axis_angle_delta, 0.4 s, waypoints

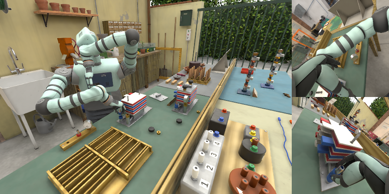R 411 96 70, -19 4 -98, 14 99 1, 15, tips 16 27 104, 21 56 106, 4 53 105. L 322 -46 241, -15 1 -99, -99 -3 14, 81, tips 13 10 103, 18 -89 104, 3 -90 105. Base. Camera 1175 46 537, -86 26 -44, 30 95 -3

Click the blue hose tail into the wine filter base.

right position: 0.0 0.1 -0.3; gripper: 0.0; thumb: 0.1 2.0 -0.8; index: -0.3 -1.4 -0.4; middle: 0.0 -1.0 -0.5
left position: 0.0 0.0 0.0
base: 0.0 0.0 0.0
